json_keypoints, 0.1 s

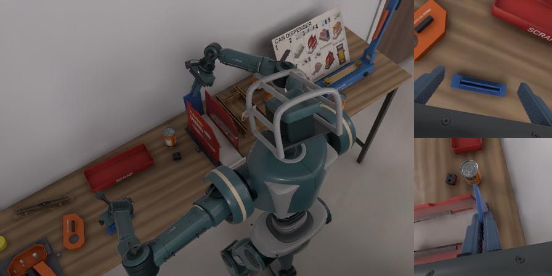R 614 -18 216, 0 51 -86, 100 0 0, 4. L 375 515 110, 51 7 -86, 12 -99 -1, 110. Base. Camera -443 569 1582, 50 -30 -82, -56 -83 -4
{"right": {"points": [613.9, -79.0, 319.3, 601.9, -17.6, 216.1, 626.3, -17.6, 216.2]}, "left": {"points": [313.3, 506.0, 212.4, 382.6, 450.0, 109.0, 366.8, 579.0, 110.2]}, "base": [0.0, 0.0, 0.000]}

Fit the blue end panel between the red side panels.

{"right": {"points": [612.1, -78.5, 315.1, 602.3, -17.0, 212.0, 622.3, -17.0, 212.1]}, "left": {"points": [313.4, 506.0, 212.4, 382.7, 450.1, 109.0, 366.9, 579.1, 110.3]}, "base": [-0.1, 0.0, 0.000]}
